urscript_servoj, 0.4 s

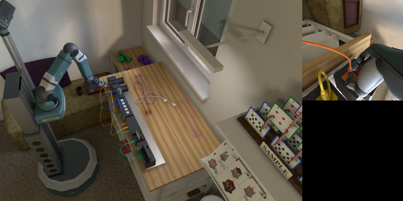R joints -37 48 123 -36 -87, 498 292 836, 80 -15 -59, -12 91 -39, 0, tips 17 35 108, 19 55 107, 6 45 63. Torso joints 675. Base. Camera 392 -1235 2351, 21 63 -75, 96 -28 4
servoj([-0.6494, 0.8388, 2.1416, -0.6311, -1.5134])
rq_move(255)
set_thumb([0.017, 0.035, 0.108])
set_index([0.019, 0.055, 0.107])
set_middle([0.006, 0.045, 0.063])
set_torso([0.675])
set_base([0.000, 0.000, 0.0000])

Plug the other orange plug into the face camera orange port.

servoj([-0.6476, 0.8382, 2.1362, -0.6247, -1.5147])
set_thumb([0.021, 0.058, 0.092])
set_index([0.023, 0.036, 0.094])
set_base([0.000, 0.000, -0.0005])
